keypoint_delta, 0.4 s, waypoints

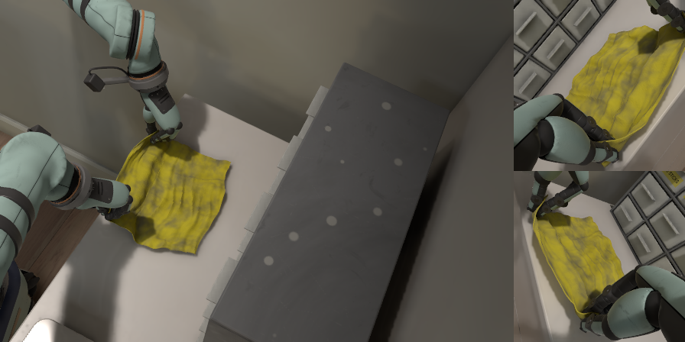R -116 825 374, -9 100 3, 99 9 11, 0, tips 14 34 105, 20 43 106, 6 39 106. L -58 836 529, -20 98 6, -80 -20 56, 0, tips 14 -33 106, 19 -42 105, 7 -41 107. Camera 874, 13 86 49, 99 -14 0

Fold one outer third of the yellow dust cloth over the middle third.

R542501484449484517447492516t500521491i497487494m498494496 L536504486452477519456489515t501477492i497513494m497508496
